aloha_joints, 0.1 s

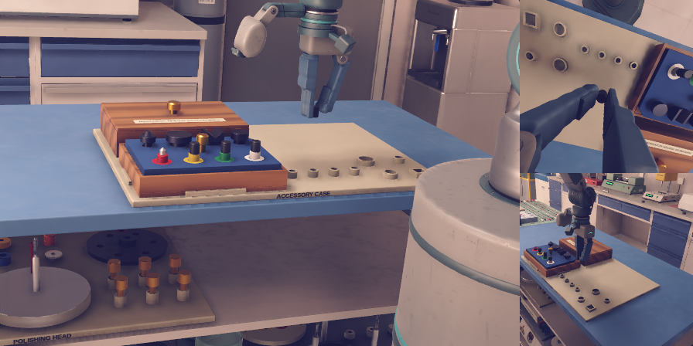R joints -36 31 112 -1 37 13, 438 298 116, 1 0 -100, -40 92 -1, 15. Torso joints 236. Base. Camera -906 343 455, 94 2 -33, 5 -100 8
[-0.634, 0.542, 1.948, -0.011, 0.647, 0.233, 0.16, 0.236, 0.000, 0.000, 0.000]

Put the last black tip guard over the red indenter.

[-0.742, 0.539, 1.936, 0.002, 0.663, 0.329, 0.13, 0.236, 0.000, 0.000, 0.000]
